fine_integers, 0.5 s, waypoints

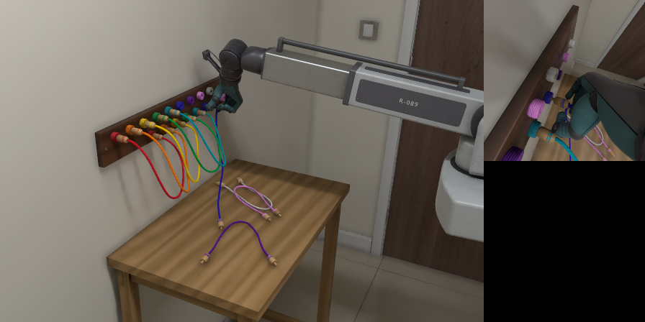R 829 -42 266, 46 26 -85, -10 -93 -34, 14, tips 17 25 104, 17 70 105, 6 39 92, -9 32 78, -18 32 70. Base. Camera 149 1295 784, 36 -83 -42, -91 -40 1
82941,-4242,26650,-27374,2604,-6420,1445,1700,2483,10390,1738,6977,10539,562,3879,9157,-876,3191,7835,-1817,3234,7019,0,0,0

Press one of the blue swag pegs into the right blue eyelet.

82997,-4270,26789,-27383,2599,-6354,1458,1695,2604,10386,1726,6959,10535,581,3984,9347,-890,3091,7712,-1759,3283,7067,12,0,-2
